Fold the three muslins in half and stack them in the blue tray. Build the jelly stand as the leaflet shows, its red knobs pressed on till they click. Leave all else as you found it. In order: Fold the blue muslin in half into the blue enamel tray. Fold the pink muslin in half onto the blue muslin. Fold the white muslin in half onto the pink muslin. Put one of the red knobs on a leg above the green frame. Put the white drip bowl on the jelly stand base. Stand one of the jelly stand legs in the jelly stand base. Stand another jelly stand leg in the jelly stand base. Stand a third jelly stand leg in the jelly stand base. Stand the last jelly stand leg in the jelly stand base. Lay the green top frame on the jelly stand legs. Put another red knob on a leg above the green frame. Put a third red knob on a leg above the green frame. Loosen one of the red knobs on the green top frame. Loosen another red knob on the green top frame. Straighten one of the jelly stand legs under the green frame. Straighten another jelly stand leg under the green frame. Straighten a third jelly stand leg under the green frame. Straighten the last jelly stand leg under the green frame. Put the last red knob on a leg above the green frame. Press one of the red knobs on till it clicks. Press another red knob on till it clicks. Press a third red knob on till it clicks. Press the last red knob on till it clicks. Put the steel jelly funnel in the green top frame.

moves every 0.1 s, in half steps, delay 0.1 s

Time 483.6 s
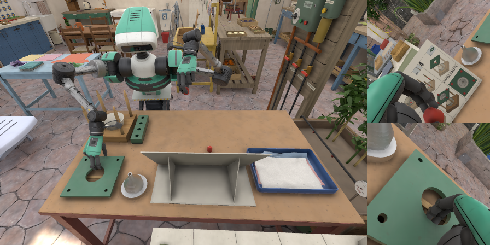C539 R398665385494600503493502400058t515509624i523581625m506582625r490542556l478541551e344588464 L500592423509598485535511593017t516471624i524440625m507439625r490457556l478458551e553608486

R502462499
R500458500
R501460502
R500464500
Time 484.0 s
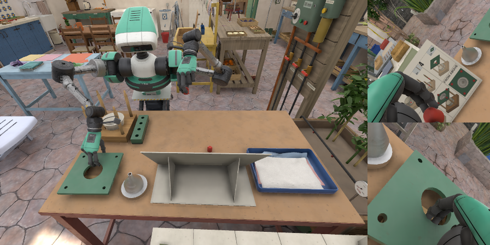C539 R398657385494600503493502400058t515509624i523581625m506582625r490542556l478541551e343585465 L500592423509598485535511593017t516471624i524440625m507439625r490457556l478458551e553608486

R500474500
R500486500
hold
hold
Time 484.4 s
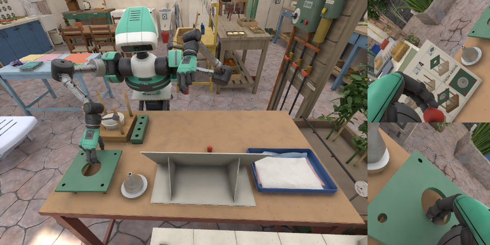C539 R398654385494600503493502400058t515509624i523581625m506582625r490542556l478541551e343584466 L500592423509598485535511593017t516471624i524440625m507439625r490457556l478458551e553608486

R501484502 L498498501500502500500
R501470502e502482506
R500450500 L496496501500502500500
R500438500 L496496501500502500500
R500424500 L491494499500504500500
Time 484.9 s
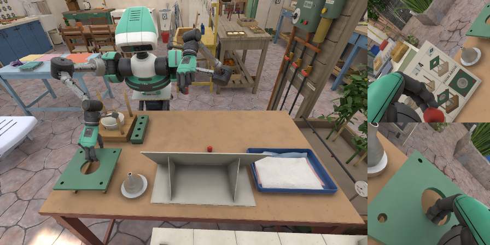C539 R399648385494600502493502400058t515509624i523581625m506582625r490542556l478541551e343581467 L500592423509598485536511593017t516471624i524440625m507439625r490457556l478458551e552608486

R500416500496500501500 L489494498500504500500
R498412501e499470515 L489492498500504500500
R499412503e505468513 L487490499500506500500
R498406507499494498500e498470518 L484488498500506500500
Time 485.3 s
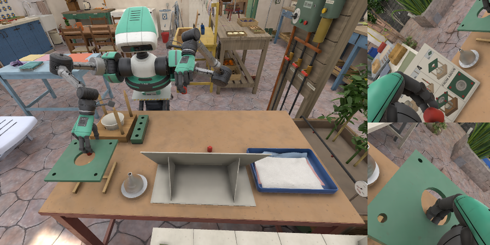C539 R398634384493600501493501400058t515509624i523581625m506582625r490542556l478541551e342577469 L498591422509599485538510592017t516471624i524440625m507439625r490457556l478458551e551607484

R497402514499486498500e493474520 L481490496501508502500
R489402521498482501500e482478526 L479488495501508502500
R487406528498480501500e478482528 L479486495500508500500
R488428535500480500500e474490527 L480486497500508500500
